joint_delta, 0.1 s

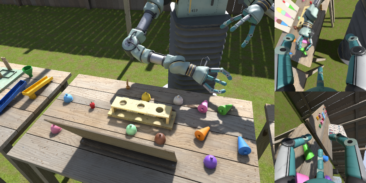R joints 52 35 -73 100 88 -15 32, 551 34 115, 40 89 -23, 79 -20 58, 55, tips 0 -35 147, 31 18 147, -30 18 147. L joints 51 43 -23 144 -122 106 -108, 357 97 268, 21 -71 -67, -94 -33 5, 142, tips 0 82 147, 71 -41 147, -71 -41 147. Torso joints 319. Base. Camera 1276 -305 732, -75 -7 -66, -3 100 -8

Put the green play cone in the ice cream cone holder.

R543468497467494359367501t500500500i500500500m500500500 L498500500500500499500500
